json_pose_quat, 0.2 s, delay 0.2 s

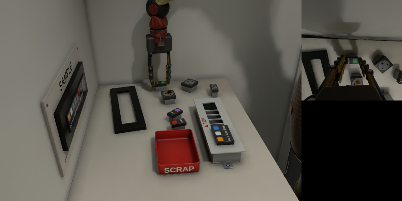R 679 -12 47, 1 0 -100, -88 -48 -1, 46. Camera 301 942 544, 35 -79 -50, -92 -38 -5
{"arm": {"position": [0.679, -0.012, 0.047], "rotation": [0.004, -0.861, 0.508, -0.002], "gripper": 0.046}}

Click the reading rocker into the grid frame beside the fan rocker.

{"arm": {"position": [0.675, -0.008, 0.097], "rotation": [0.003, -0.873, 0.489, -0.002], "gripper": 0.032}}
